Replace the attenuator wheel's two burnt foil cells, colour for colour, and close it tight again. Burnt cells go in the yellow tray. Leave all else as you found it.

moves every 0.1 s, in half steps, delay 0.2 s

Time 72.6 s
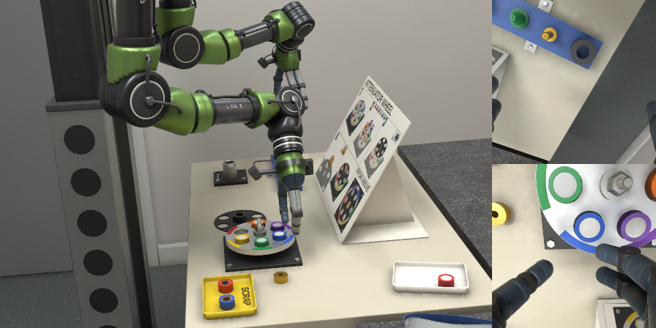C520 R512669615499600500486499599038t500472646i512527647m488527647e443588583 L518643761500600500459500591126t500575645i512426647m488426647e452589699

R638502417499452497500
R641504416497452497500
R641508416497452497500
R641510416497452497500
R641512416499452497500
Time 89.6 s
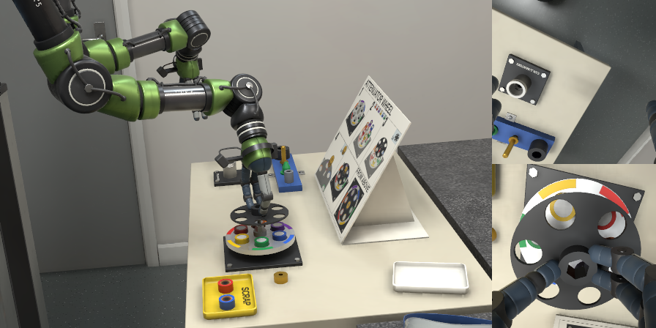C520 R495663623500600500464500593023t500481644i512521646m488521646e415585600 L451643754500600500459500591126t500575645i512426647m488426647e385589692

R496530499
R498532499
R498528499
R499524497
R499516497
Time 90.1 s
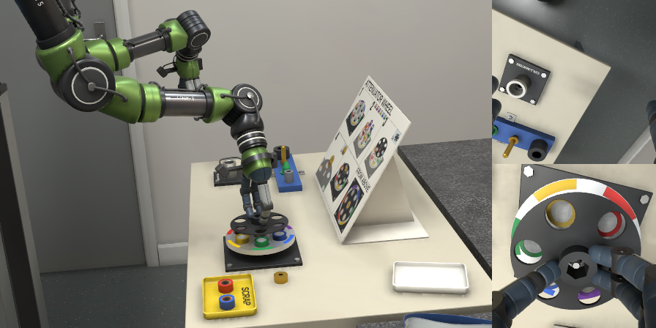C520 R495669623500600500464500593023t500481644i512521646m488521646e416584601 L451643754500600500459500591126t500575645i512426647m488426647e385589692

R498512499
R498506499
hold
hold
Rt500511497i500492498m500489497
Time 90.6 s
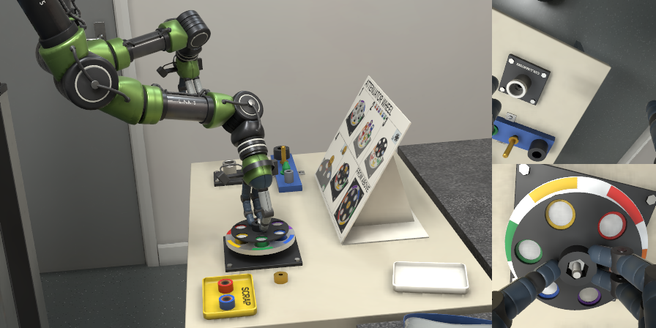C520 R495672623500600500464500593023t500480644i512521646m488521646e418584602 L451643754500600500459500591126t500575645i512426647m488426647e385589692

R498498499t500504499i500497499m500496499
Rt500499500i500501500m500501500
R498494499t500498500i500502500m500502500
R498482499t500497500i500503500m500503500
R498468499t500501500i500500499m500500499
R498454499t500499500i500502500m500502500
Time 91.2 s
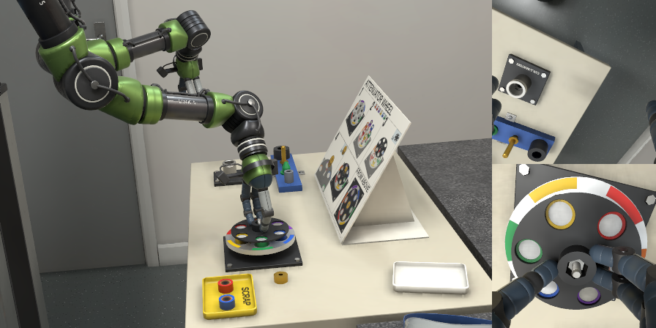C520 R495672623500600500464500593028t500478645i512522646m488523646e418584602 L451643754500600500459500591126t500575645i512426647m488426647e385589692

R498450495500498500500t500498500i500501500
R503460482500488500500t500496500i500502501
R509478461500474500500i500502501m500502500
R519494426500448500500
R530504393500426500500
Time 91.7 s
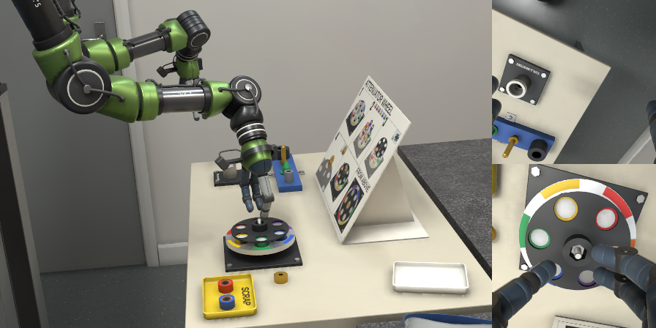C520 R495663622500600500461500592032t500475645i512524646m488524646e415585600 L451643754500600500459500591126t500575645i512426647m488426647e385589692

R535522370500408500500t500499500
R538540362501404498500
R533556380499416497500
R525564409500436496500
R515556446500462496500
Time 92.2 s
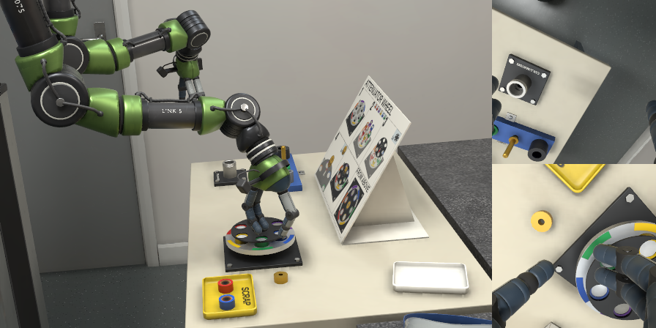C520 R501666603498600501422498563035t500473645i512525646m488526646e407588591 L451643754500600500459500591126t500575645i512426647m488426647e385589692

R506540474
R501520492499494497500
hold
hold
hold
